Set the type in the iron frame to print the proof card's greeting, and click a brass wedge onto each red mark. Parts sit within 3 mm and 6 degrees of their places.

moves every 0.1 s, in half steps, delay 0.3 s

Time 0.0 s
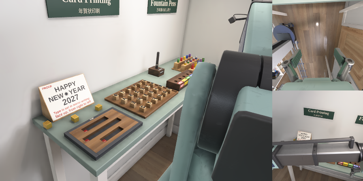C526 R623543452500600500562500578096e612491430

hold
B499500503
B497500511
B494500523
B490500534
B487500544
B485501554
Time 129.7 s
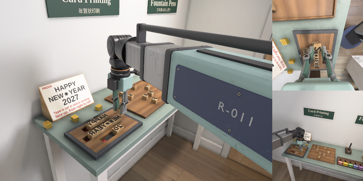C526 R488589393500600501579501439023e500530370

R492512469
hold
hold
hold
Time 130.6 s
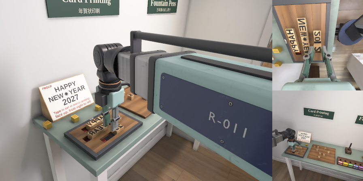C526 R483591374500600501579500438023e497532353

R502526499
R503522501
R504518503
R504514505
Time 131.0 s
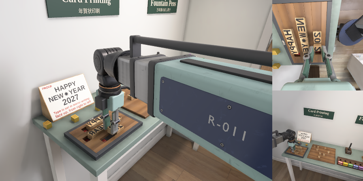C526 R483595374500600501579500438023e497535353

hold
R502504504
hold
hold
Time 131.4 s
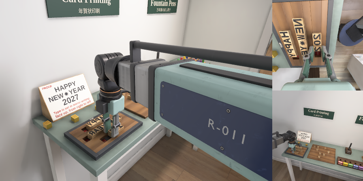C526 R484598375500600501579501438023e498538354

R500500500500500500510
R500500500500500500507
hold
R500500500
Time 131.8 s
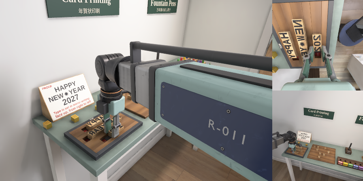C526 R484598375500600500579500438023e498538354

R500494500
R500482500
R504468513
R514458538
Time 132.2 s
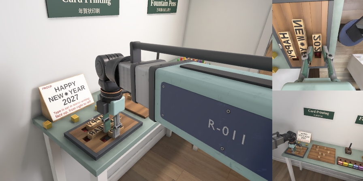C526 R484598375500600500579500438030e498538354

R526462572500500500506
R536474603
R543488621
R546496633
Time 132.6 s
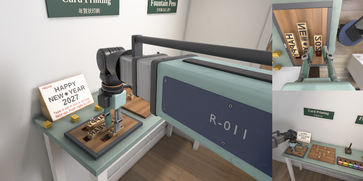C526 R485593378500600501579501438030e498535356

R547498635
R550500636
R549500634
R549500634
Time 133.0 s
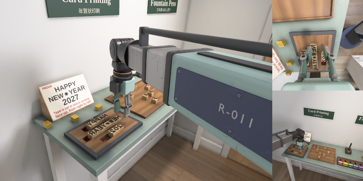C526 R491591395500600500579500438036e503532373

R549500634
R549500634
R547500635
R547500635
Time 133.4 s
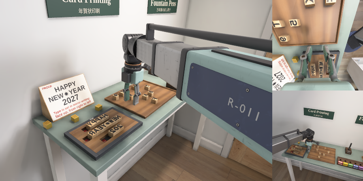C526 R500591420500600500579500438036e509532394

R548500637
R548500637500498500500
R547502630
R545504621
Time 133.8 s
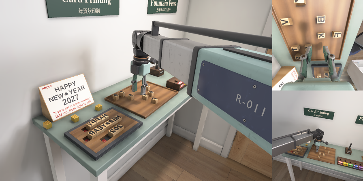C526 R508591442500600500579500438036e515532415

R536510598
R525516570
R515516540
hold
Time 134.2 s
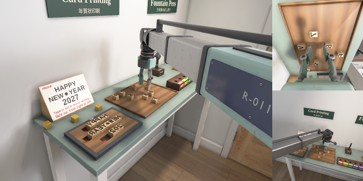C526 R515591461499600500579500439036e521533436

R503504505
R501502502
hold
hold
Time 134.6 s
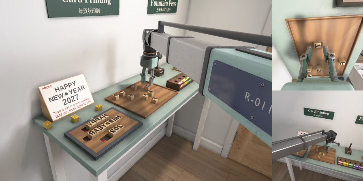C526 R519593470499600500579500439036e524535445

R499516498
R499528498
R499530498499502498500
R500522500
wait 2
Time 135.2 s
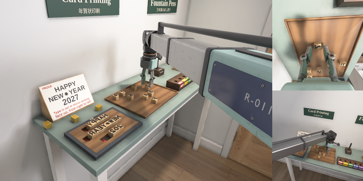C526 R519596470500600500579500439036e524537445

hold
R497500499500500500464
hold
R500500500
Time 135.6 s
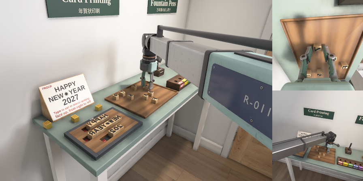C526 R519598470500600500579500438036e523539445

hold
hold
R500500500
hold
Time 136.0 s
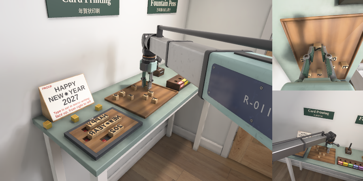C526 R518598469500600500579499438023e523539445

hold
R500486500
R498472496
R491454476
R481446447
R466456412
R457474383
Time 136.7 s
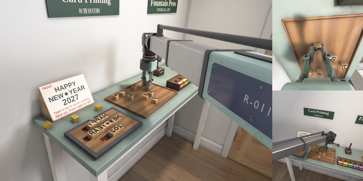C526 R518597469500600500579500438023e523538445

R450488369
R448496361501500502500
R448498361
R448500359
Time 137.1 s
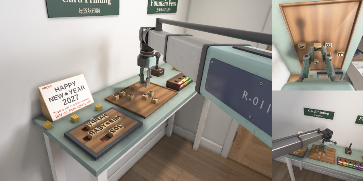C526 R514589458500600500579500438023e519531434

R448500361
R448500359
R448500361
R448500361
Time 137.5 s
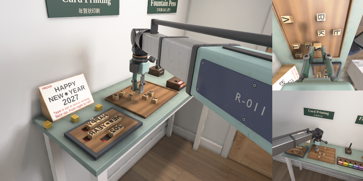C526 R505589435500600501579500438023e513531411

R448500361
R448500359
R448500359
R448500361
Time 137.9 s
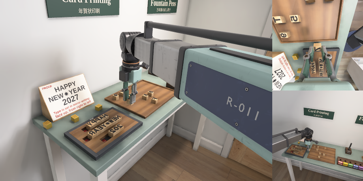C526 R496589412500600501579501438023e506530389

R452502368
R457506379
R467512409
R478516440
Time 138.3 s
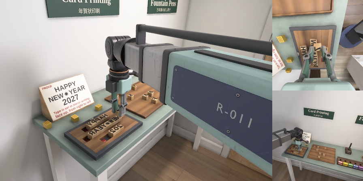C526 R488589392500600501579501438023e500530367

R487512468
hold
hold
hold
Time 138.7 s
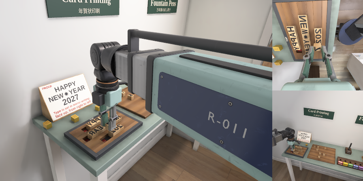C526 R481590372500600501579500438023e496531352

hold
R500510500
R500518500
R500526500
R500528500
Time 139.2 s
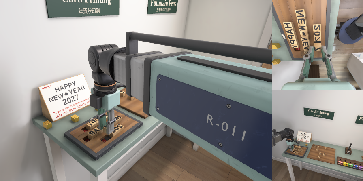C526 R480591371500600500579500438023e495532350

R502526499
R503522501500502500500
R504518505
R504514505
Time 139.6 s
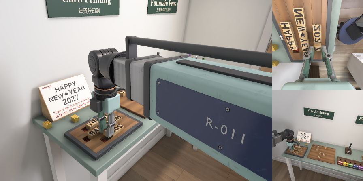C526 R480594371500600500579500438023e495535350

R503508505
R501504502
hold
hold
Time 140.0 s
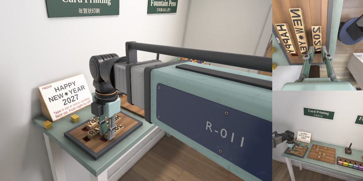C526 R481598371500600500578500438023e496538351

R501502502500500500510
R501502502500500500507
hold
hold
R499492498
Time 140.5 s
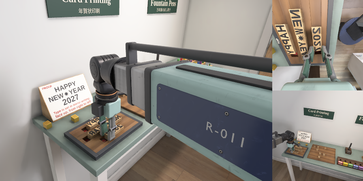C526 R481598371500600500578500438024e496538351

R499480498
R486466509
R463458524
R433462546500500500506
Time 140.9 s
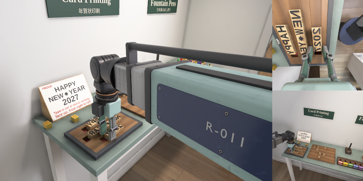C526 R481598371500600500578500438030e496538351

R406474563
R390488575500502500500
R380496582
R382500581500502500500
